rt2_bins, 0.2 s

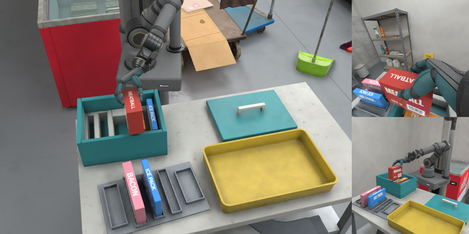R 525 21 245, 76 19 -62, 24 -97 0, 47, tips 13 8 105, 18 68 105, 3 68 105. Base. Camera 1433 187 1072, -71 -1 -71, -1 100 0

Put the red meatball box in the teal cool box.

0 107 105 127 128 127 125 153 128 128 128 128 128 128 128 128 128 128 128 128
